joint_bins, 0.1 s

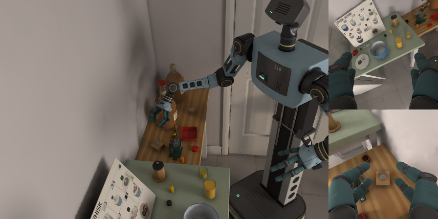R joints 1 23 20 80 59 -56 36, 532 -419 191, 70 26 -67, 34 -94 -1, 48, tips 19 -32 131, 19 32 131, -19 32 131, -19 -32 131. L joints -7 41 47 127 -89 97 -145, 402 354 505, 58 -53 -62, -81 -47 -35, 112, tips 19 66 131, 19 -66 131, -19 -66 131, -19 66 131. Torso joints 868. Base. Camera 1002 797 1364, -31 -71 -64, -87 47 -11

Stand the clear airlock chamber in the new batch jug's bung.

132 126 127 117 131 133 119 111 128 128 128 128 128 128 128 128 128 128 128 128 128 128 128 128 128 128 128 255 128 128 128 128 128 128 128 128 128 128 128 128 128 128 128 128
